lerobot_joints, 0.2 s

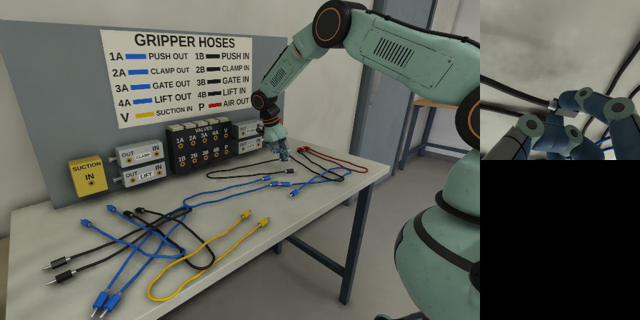R joints 5 52 72 -19 58 127, 558 -128 43, -16 -28 -95, -48 -81 32, 19, tips 0 28 102, 11 1 143, -12 1 143. Torso joints 281. Base. Camera -55 592 413, 72 -59 -37, -64 -77 -1
{"j1.pos": 5.3, "j2.pos": 52.3, "j3.pos": 72.0, "j4.pos": -19.4, "j5.pos": 57.9, "j6.pos": 127.0, "grip.pos": 13, "thumb_x.pos": 0.0, "thumb_y.pos": 28.2, "thumb_z.pos": 102.5, "index_x.pos": 11.5, "index_y.pos": 1.0, "index_z.pos": 142.6, "middle_x.pos": -12.0, "middle_y.pos": 0.9, "middle_z.pos": 142.6, "t1.pos": 281.5, "forward.pos": 0.0, "left.pos": 0.0, "turn_left.pos": 0.0}

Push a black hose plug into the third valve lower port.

{"j1.pos": 4.8, "j2.pos": 50.2, "j3.pos": 73.1, "j4.pos": -19.3, "j5.pos": 58.8, "j6.pos": 126.9, "grip.pos": 11, "thumb_x.pos": 0.0, "thumb_y.pos": 28.1, "thumb_z.pos": 102.6, "index_x.pos": -10.0, "index_y.pos": -1.2, "index_z.pos": 130.1, "middle_x.pos": 8.4, "middle_y.pos": -0.7, "middle_z.pos": 130.5, "t1.pos": 281.5, "forward.pos": 0.0, "left.pos": 0.0, "turn_left.pos": 0.0}
